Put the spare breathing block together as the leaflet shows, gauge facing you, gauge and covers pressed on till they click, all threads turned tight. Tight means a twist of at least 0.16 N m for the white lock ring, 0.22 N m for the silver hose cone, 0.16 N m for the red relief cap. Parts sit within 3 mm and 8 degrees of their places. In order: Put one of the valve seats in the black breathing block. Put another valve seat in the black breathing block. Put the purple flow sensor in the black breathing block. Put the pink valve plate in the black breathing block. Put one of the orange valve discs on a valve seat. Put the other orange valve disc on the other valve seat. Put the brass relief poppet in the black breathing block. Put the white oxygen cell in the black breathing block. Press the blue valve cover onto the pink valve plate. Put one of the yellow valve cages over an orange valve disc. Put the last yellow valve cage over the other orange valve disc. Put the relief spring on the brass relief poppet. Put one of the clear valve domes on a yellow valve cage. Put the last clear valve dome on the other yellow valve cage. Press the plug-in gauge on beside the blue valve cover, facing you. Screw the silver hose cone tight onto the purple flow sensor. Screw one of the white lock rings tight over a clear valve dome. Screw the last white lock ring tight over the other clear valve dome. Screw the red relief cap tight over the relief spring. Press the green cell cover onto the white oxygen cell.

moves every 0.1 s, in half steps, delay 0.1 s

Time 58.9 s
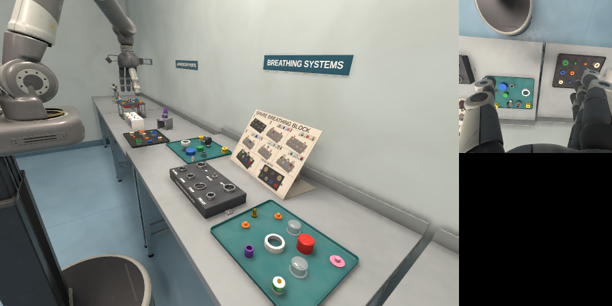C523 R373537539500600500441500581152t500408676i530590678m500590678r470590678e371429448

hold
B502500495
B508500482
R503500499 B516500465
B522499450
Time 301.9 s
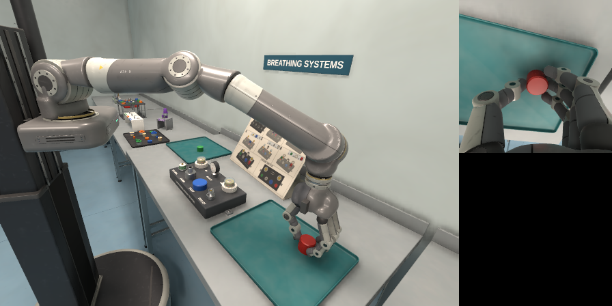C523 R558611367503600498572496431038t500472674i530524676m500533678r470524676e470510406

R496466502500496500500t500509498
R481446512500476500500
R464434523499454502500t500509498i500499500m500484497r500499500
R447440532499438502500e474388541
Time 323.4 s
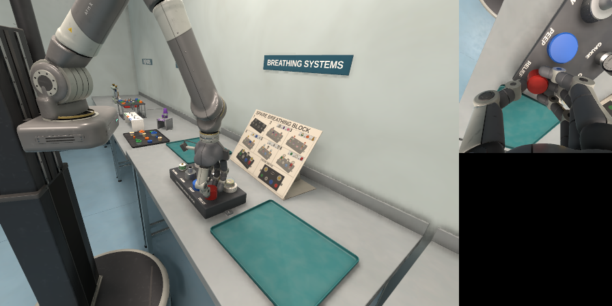C523 R486599409502600504547496588037t500473675i530514674m500533679r470514674e437444416

R501502505500616500500
R502502504500616500500
R502502504500616500500
R505502503500616500500t500522491m500474492r500499499
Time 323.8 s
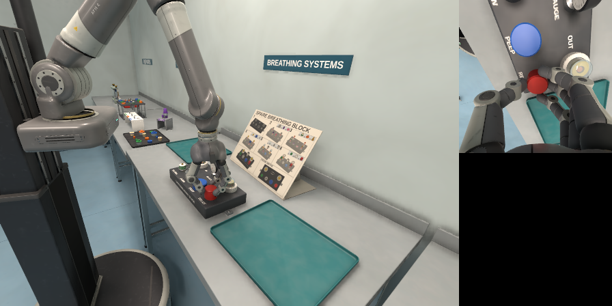C523 R486599409503600501598496520037t500473675i530513675m500533679r470514674e437444427

R505502503499616502500
R504502500499616502500e507526580
R505502499498616499500
R505502499498616499500
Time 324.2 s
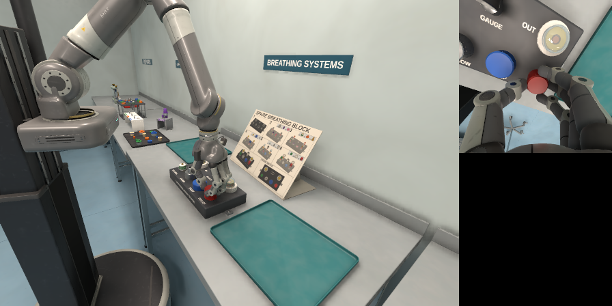C523 R486599410502600499578497438037t500473675i530513675m500533679r470513674e438448442

R505502496500616500500
R505502496500616500500
R503502495500616500500
R501502494500616500500
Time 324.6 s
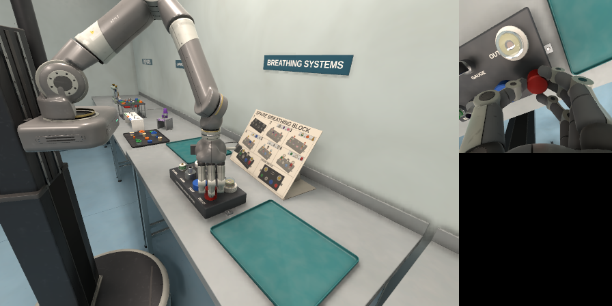C523 R487599411500600497491497400037t500473675i530513675m500533679r470513674e439458460

R501502494500618500500
R500502493500618500500
R498502492500616500500
R497502494500616500500
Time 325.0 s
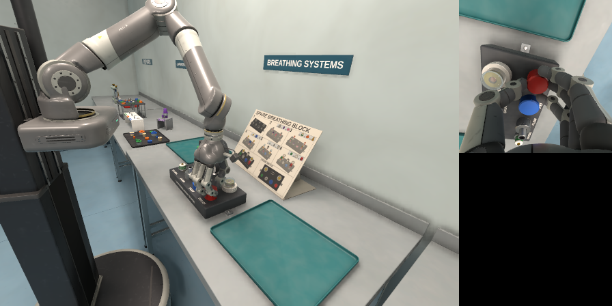C523 R487599410498600498424497435037t500473675i530513675m500533679r470513674e440466469

R497502494500616500500e507556541
R494502494500612500500
R493502496500598500500
R495502497500580500500
